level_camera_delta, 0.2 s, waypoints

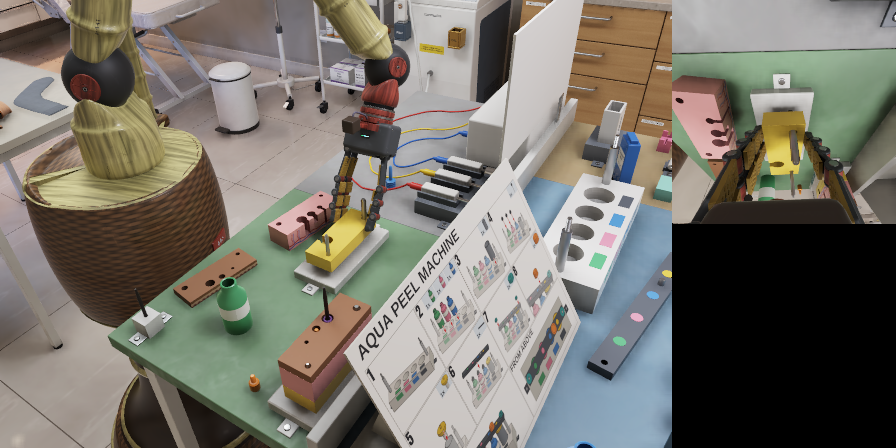R -9 622 857, -27 86 -43, 84 -1 -55, 55. Base. Camera 1569, -4 60 80, 100 7 0

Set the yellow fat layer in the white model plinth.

R501506500500500500490 B500500500
